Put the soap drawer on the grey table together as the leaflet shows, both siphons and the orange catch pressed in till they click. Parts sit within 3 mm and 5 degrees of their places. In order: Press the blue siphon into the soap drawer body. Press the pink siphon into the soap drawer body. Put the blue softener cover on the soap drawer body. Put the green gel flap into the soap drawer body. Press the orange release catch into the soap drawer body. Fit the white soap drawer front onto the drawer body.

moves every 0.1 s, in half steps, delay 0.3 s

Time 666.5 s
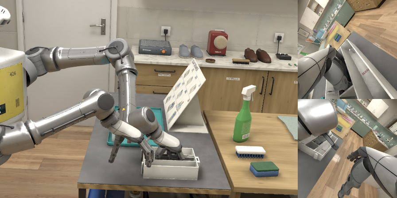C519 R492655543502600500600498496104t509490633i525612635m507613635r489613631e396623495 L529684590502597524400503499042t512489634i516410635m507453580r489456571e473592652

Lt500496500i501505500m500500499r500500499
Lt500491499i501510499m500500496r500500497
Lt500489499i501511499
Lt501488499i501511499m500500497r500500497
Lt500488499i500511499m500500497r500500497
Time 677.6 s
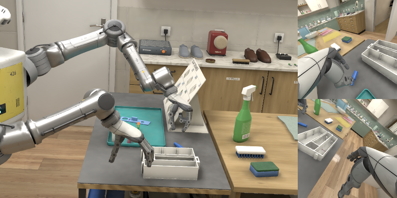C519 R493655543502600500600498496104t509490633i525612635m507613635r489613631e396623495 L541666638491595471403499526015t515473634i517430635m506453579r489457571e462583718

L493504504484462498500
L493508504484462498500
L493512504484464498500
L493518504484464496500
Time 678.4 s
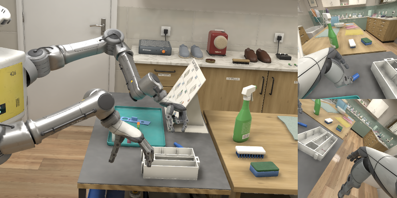C519 R493655543502600500600498496104t509490633i525612635m507613635r489613631e396623495 L540668640513586451404500473016t515472634i517427635m507453580r489457571e460596728

L496526499
L496514499498496500500
hold
hold
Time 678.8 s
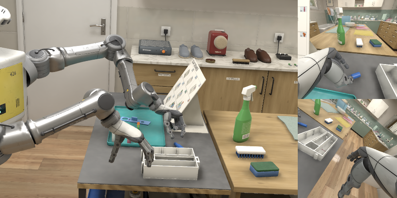C519 R493655543502600500600498496104t509490633i525612635m507613635r489613631e396623495 L540676641525582449410500456016t515472634i517427635m507453580r489457571e461603727

hold
L496510501
L493524502502498500500
L493528502
L496522499500498500500
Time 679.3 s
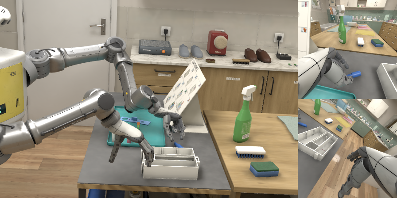C519 R493655543502600500600498496104t509490633i525612635m507613635r489613631e396623495 L539678641526582449411500454016t515472634i517427635m507453580r489457571e462605726

L498516500
L498510500
hold
L496500499
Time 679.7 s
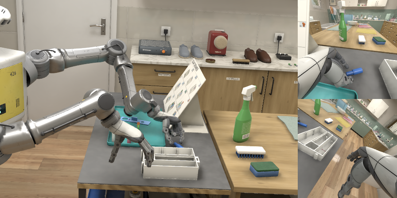C519 R493655543502600500600498496104t509490633i525612635m507613635r489613631e396623495 L539683641526582449412500453016t515472634i517427635m507453580r489457571e462608726

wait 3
Lt500497500i499503500
hold
Lt501496500i500504500
Li500504500
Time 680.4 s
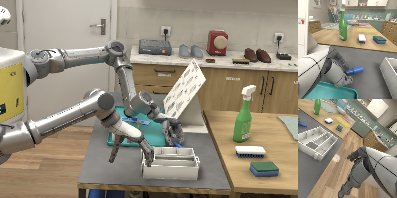C519 R493655543502600500600498496104t509490633i525612635m507613635r489613631e396623495 L539685641526582449412499453015t515471634i517427635m507453580r489457571e463609726

Lt500497500i500504500
Lt500497500i500504500
Lt501496500i501504500
Li501504500
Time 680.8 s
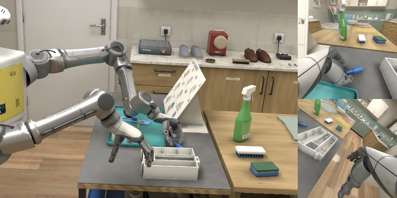C519 R493655543502600500600498496104t509490633i525612635m507613635r489613631e396623495 L539685641526582449412499453010t515468634i516431635m507453580r489457571e463609726

Lt501496500i501504500
Lt501496500i500504500
Li500501500
Lt500496499i500504499m500500499
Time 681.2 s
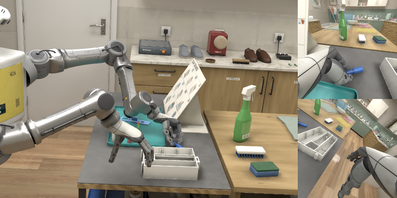C519 R493655543502600500600498496104t509490633i525612635m507613635r489613631e396623495 L539685641526582449412499453005t516465634i517435635m507453580r489457571e463609726

Lt501491497i502510496m500500497r500500497
Lt501486495i502514494
Lt501486495i502513495m500500496r500500497
Lt501485495m500500497r500500497
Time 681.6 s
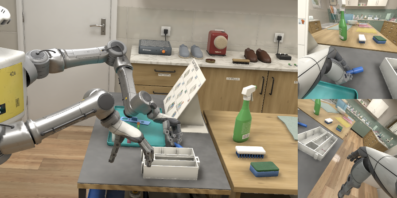C519 R493655543502600500600498496104t509490633i525612635m507613635r489613631e396623495 L539685641526582449412499453003t516464635i517437636m506453580r489457571e463609726

Lt501486496m500500497r500500497
Lt501488497i502510497m500500497r500500497
L498496500t500492498i501507498m500500497r500499497
L498484500t500490497i501509497m500500497r500499497e504486493
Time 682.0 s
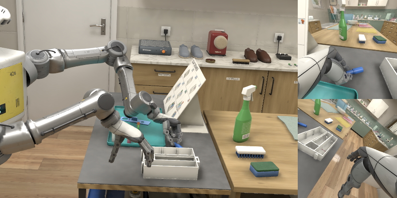C519 R493655543502600500600498496104t509490633i525612635m507613635r489613631e396623495 L539685641526582449412499453002t516463634i518439635m507453576r489456567e463609726

L498466500t500492498i500508498m500500497r500499497
L496432499510500502500t500494498i500506498m500500497r500499498
L493412502518502509500t500494498i501506498m500499498r500499499
L491408504528502513500t500493498r500499500
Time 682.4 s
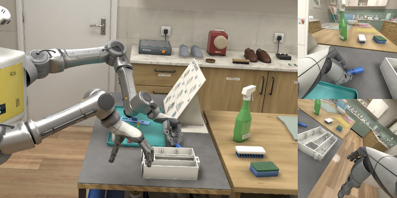C519 R493655543502600500600498496104t509490633i525612635m507613635r489613631e396623495 L539684641526582449412499453002t516463634i518438635m507453572r489456563e463608726

L486426509533502516500t500491498i501507498
L483446512535502519500t500490497i501509497m500500499r500499499e504442466
L480462514537504519500t501488497i502510497e507450461
L480474516537504519500t500487496i502512496m500500498
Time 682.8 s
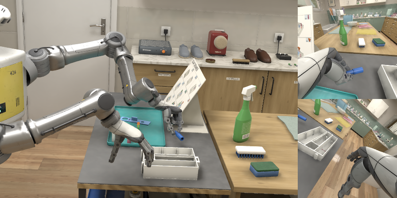C519 R492655543502600500600498496104t509490633i525612635m507613635r489613631e396623495 L538670642522588458411500454003t516464634i517438635m507452570r489454561e462597725

L480480516537502517500t500486496i502513495
L478488515537502517500t500487496
L478494515537502517500t500486496
L480498516537504517500t500486495
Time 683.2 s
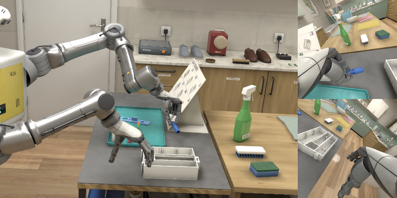C519 R493655543502600500600498496104t509490633i525612635m507613635r489613631e396623495 L534662646509598480410500456002t516463634i518438635m507452569r489454561e462587720

L479496518539504518500t500486495
L477498517537502517500t500486495
L478498515537502517500t500486495e515486448
L478500515537502517500t500486495
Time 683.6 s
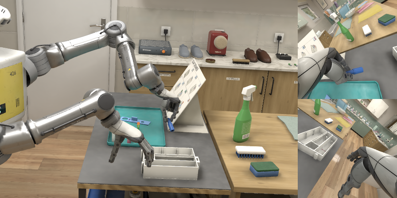C519 R493655543502600500600498496104t509490633i525612635m507613635r489613631e396623495 L530661651498600505410500457002t516463634i517439635m507451568r489454560e464583712

L477498517537502515500t500486496
L477502517537502515500t500486496
L477504517537504515500t500486496
L480506516537504515500t500486495
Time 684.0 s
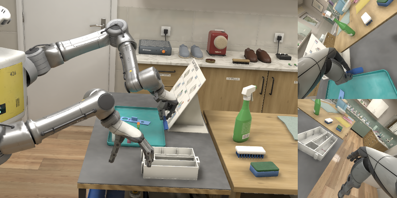C519 R493655543502600500600498496104t509490633i525612635m507613635r489613631e396623495 L525661655486594530409500459002t516463634i517439635m507451568r489454560e467580704

L482510516537502515500t500488496i502511496
L482516514536502515500t500487496i502512496
L482522514536502515500t500488496i502511496
L485524511530502511500t499493498i501506498
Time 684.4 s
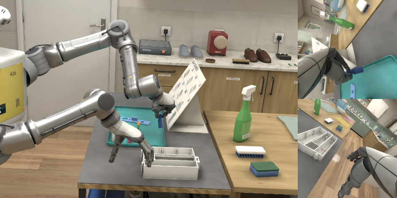C519 R493655543502600500600498496104t509490633i525612635m507613635r489613631e396623495 L521662660477581554408500461002t516463634i517439635m507451568r489454560e470580695

L488526505524502510500t499494498i501505498m500500501e514526452
L493524502517502506500t499494498m500500502r500500501e509520461
L496520501510502502500t499494498
Lt499494498r500501502
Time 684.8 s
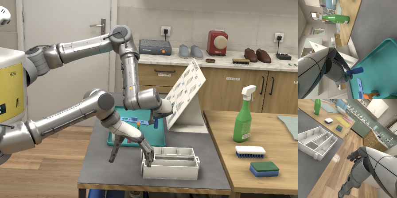C519 R493655543502600500600498496104t509490633i525612635m507613635r489613631e396623495 L518665664471563572407500462002t516463634i517438635m507451568r489454560e473584686

L498502501500500500500t499494499
Lt499494499
Lt499494499m500501501
Lt499493498
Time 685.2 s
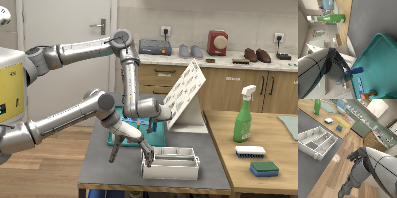C519 R493655543502600500600498496104t509490633i525612635m507613635r489613631e396623495 L517669664470556577407500463003t516464634i518438635m507452569r489454562e474587681

Lt499493498
Lt499493498
Lt499494498
Lt499494498
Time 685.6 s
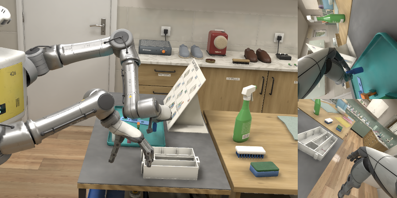C519 R493655543502600500600498496104t509490633i525612635m507613635r489613631e396623495 L517669664470557577407500463003t516464634i518438635m507452570r489454563e474587681

Lt499494498
Lt499494498
Lt499494498
Lt499494498
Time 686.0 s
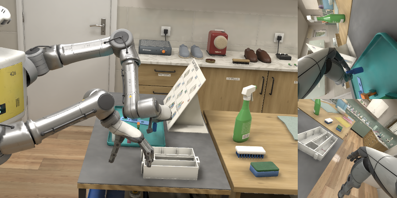C519 R493655543502600500600498496104t509490633i525612635m507613635r489613631e396623495 L517669664470557577407500463002t516464634i518438635m507453570r489454563e474587681

Lt499494499
Lt499494499
Lt499494499
L500502502499500498500t499493498
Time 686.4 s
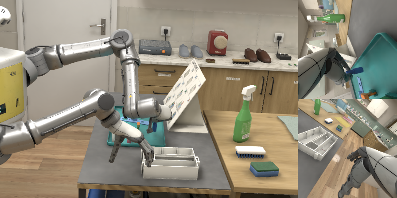C519 R493655543502600500600498496104t509490633i525612635m507613635r489613631e396623495 L517669664470557577407500463002t516464634i518438635m507453570r489454563e474587681

L500508502497500495500t499493498
L500516502495500495500t499493498
L498518501t499494498
L498516501t499494498
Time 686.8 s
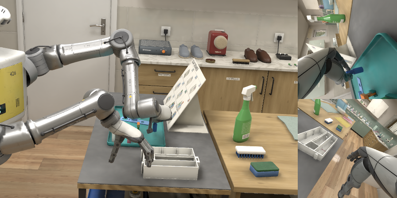C519 R493655543502600500600498496104t509490633i525612635m507613635r489613631e396623495 L517670664470557576407501463002t516464634i518438635m507453570r489454563e474587681

L498512501t499494498
L498506500t499494498
Lt499494498
Lt499492498i501507498
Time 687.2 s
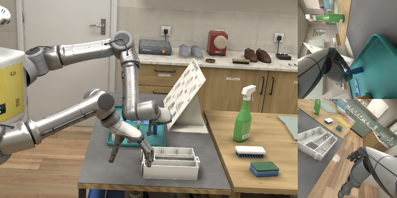C519 R493655543502600500600498496104t509490633i525612635m507613635r489613631e396623495 L517674665471559575407502463002t516464634i518438635m507453570r489454563e474589682

Lt499490498i501508498m500499499r500499499
Lt499489497i501510497m500499498r500499498
Lt500495498i501505498m500500499r500500499
L498500501t500501500i500500499m500501501r500501501
Li500499500
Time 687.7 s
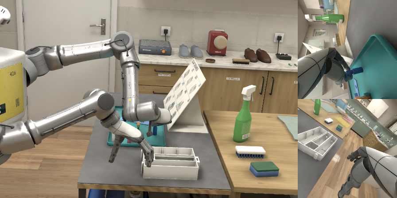C519 R492655543502600500600498496104t509490633i525612635m507613635r489613631e396623495 L517674665471559575407502463002t516463634i518438635m507452570r489454562e475590681

Lt500501500i500499500
Lt500501500i500499500
Li500499500
Lt499505500i499495500m500500501
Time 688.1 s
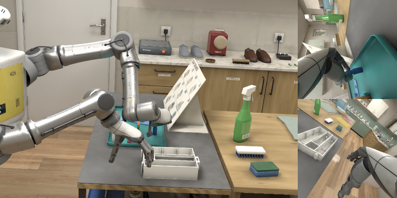C519 R493655543502600500600498496104t509490633i525612635m507613635r489613631e396623495 L517674665471559575407502463004t516465634i517437635m507453570r489455562e475590681

Lt499506500i499492500m500501503r500501504
Lm500502504r500501506
Lm500502505r500501506
Li500498501m500501504r500501505
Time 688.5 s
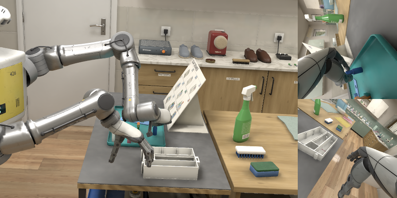C519 R493655543502600500600498496104t509490633i525612635m507613635r489613631e396623495 L517674665471559575407502463009t516468634i517434635m507453571r489455563e475590681

hold
Lm500500502
Lm500499502
hold
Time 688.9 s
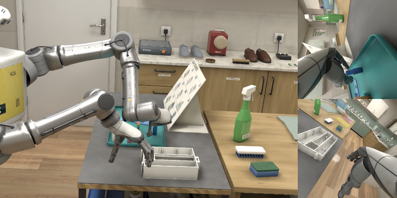C519 R493655543502600500600498496104t509490633i525612635m507613635r489613631e396623495 L517674665471559575407502463014t515471634i517427636m507455576r489456570e475590681

hold
L498482501t500501500i500499500m500499502
L498464501
L496440501491504496500
L495428503480510491500
L495434505472514487500
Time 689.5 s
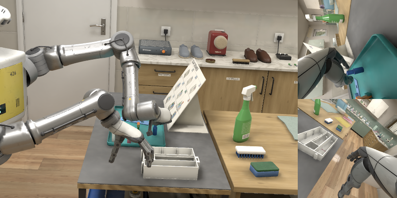C519 R493655543502600500600498496104t509490633i525612635m507613635r489613631e396623495 L518672665471559575407502463016t515472634i517427636m507454579r489457571e474589682

L492454508468514488500e473464570
L494474507465514490500
L496486507465514490500
L496492507465514490500
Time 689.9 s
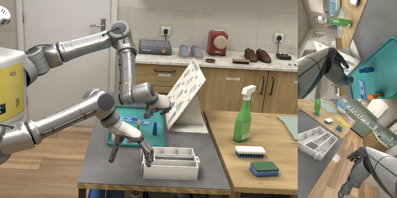C519 R492655543502600500600498496104t509490633i525612635m507613635r489613631e396623495 L517660665481571567405503470017t515473634i517426636m507454580r489457571e470580693

L494494509465514492500
L494496509465516493500
L494496509465516493500
L494498509465514493500
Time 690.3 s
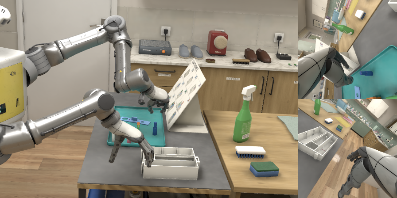C519 R493655543502600500600498496104t509490633i525612635m507613635r489613631e396623495 L517658665493587549402504479017t515473634i517426636m507454580r489457571e464577709

L495502511464514495500
L498510510464514495500
L496516509466514498500
L496522507471512499500
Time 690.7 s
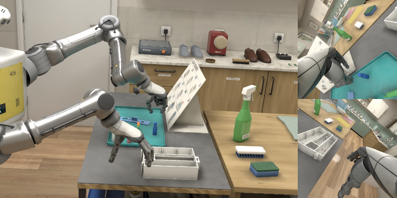C519 R493655543502600500600498496104t509490633i525612635m507613635r489613631e396623495 L517658666502596527401505489017t515473634i517426636m507454580r489457571e456579725

L497524505478510499500
L498522501486506499500
L498516500
L498508500
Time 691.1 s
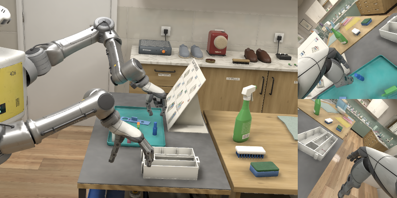C519 R493655543502600500600498496104t509490633i525612635m507613635r489613631e396623495 L517662667505600505400505497017t515473634i517426636m507454580r489457571e447583738

hold
hold
hold
L497506495t501496500i500505499
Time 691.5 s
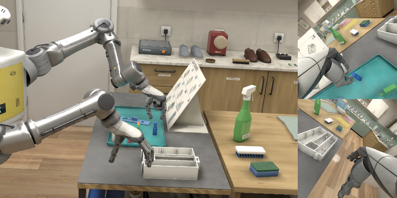C519 R493655543502600500600498496104t509490633i525612635m507613635r489613631e396623495 L517665667505600501400505499017t515473634i517426636m507454580r489457571e446585740

L496516493498500500500t501495500i500507499
L496524493t501495500e513504487
L497528497t501496500i500504500
L497522497t501496500i500503500
L498514501t501496500i500504500
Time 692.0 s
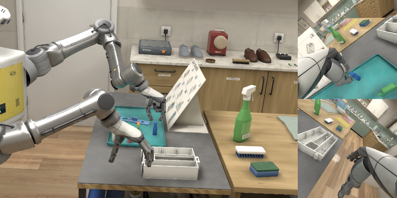C519 R493655543502600500600498496104t509490633i525612635m507613635r489613631e396623495 L517668666505600500400505499010t515469634i517431635m507454580r489457571e446586740

L498504500t501496500i500504500
Lt500496500i500504500
Lt500493498i501506498
Lt502477491i504522490m500500497r500500498
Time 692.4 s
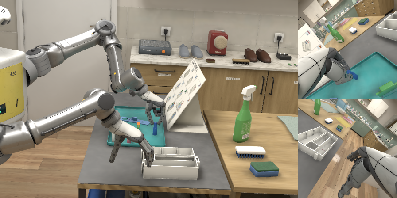C519 R493655543502600500600498496104t509490633i525612635m507613635r489613631e396623495 L517672666505600500400505499004t516464634i517435635m507453580r489457571e448587738

L498496500t504463481i507535480r500500497
L498484500t505460478i508538477m500500496r500500497
L497468497t505460478i508539477m500500497r500500497
L498442491500506500500t504464481i507536479m500500497r500500497
